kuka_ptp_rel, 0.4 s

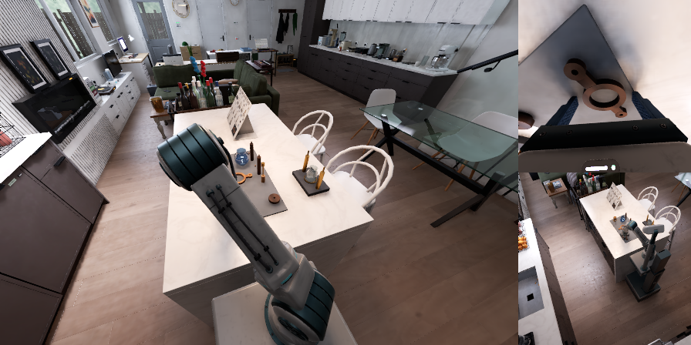R joints -39 38 -28 122 -5 6 51, 547 77 27, 37 -18 -91, 45 89 0, 100. Torso joints 605. Base. Head -19 42. Camera 3 123 713, 70 -24 -67, -32 -95 0

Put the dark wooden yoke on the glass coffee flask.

PTP_REL {A1 0.10, A2 0.23, A3 0.10, A4 -0.17, A5 0.05, A6 -0.04, A7 0.02}
GRIP(60.4)
